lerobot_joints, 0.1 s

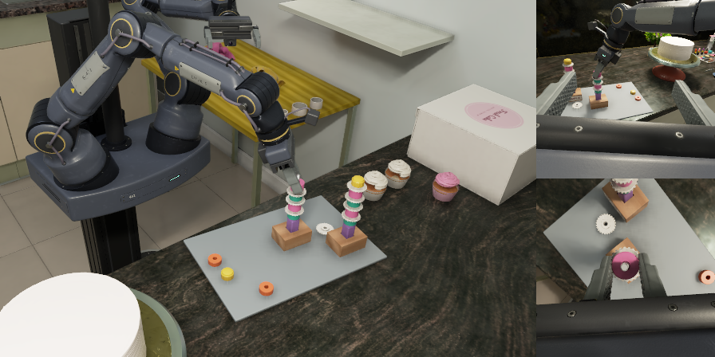R joints -52 57 -48 60 33 59 147, 606 86 171, 32 29 -90, 68 -74 0, 28. L joints 3 -60 -17 137 46 53 100, 248 214 352, 82 -56 -7, -57 -82 -1, 110. Torso joints 533. Camera 1161 -596 786, -56 60 -57, 70 71 6
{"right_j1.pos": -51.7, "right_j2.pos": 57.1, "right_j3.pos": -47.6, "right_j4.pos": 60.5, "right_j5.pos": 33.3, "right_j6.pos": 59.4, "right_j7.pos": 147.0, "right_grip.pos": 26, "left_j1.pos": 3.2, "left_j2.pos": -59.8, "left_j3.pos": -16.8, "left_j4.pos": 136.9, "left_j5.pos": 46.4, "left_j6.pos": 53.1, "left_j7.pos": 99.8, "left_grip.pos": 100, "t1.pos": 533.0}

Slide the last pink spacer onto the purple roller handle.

{"right_j1.pos": -51.7, "right_j2.pos": 57.2, "right_j3.pos": -47.6, "right_j4.pos": 60.7, "right_j5.pos": 33.3, "right_j6.pos": 59.2, "right_j7.pos": 146.9, "right_grip.pos": 1, "left_j1.pos": 3.2, "left_j2.pos": -59.8, "left_j3.pos": -16.8, "left_j4.pos": 136.9, "left_j5.pos": 46.4, "left_j6.pos": 53.0, "left_j7.pos": 99.8, "left_grip.pos": 100, "t1.pos": 532.9}
